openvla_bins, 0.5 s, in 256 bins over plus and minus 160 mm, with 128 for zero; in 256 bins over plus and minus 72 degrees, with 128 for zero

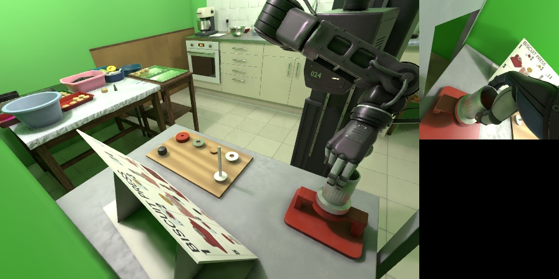R 287 79 413, 7 81 58, -80 39 -45, 47, tips 13 9 105, 20 69 105, 6 69 105, -8 35 48, -18 34 43. Base. Camera 1327, -7 -81 -58

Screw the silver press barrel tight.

128 128 128 126 107 113 190 128 121 128 128 135 128 128 135 128 127 128 131 128 127 131 128 128 128
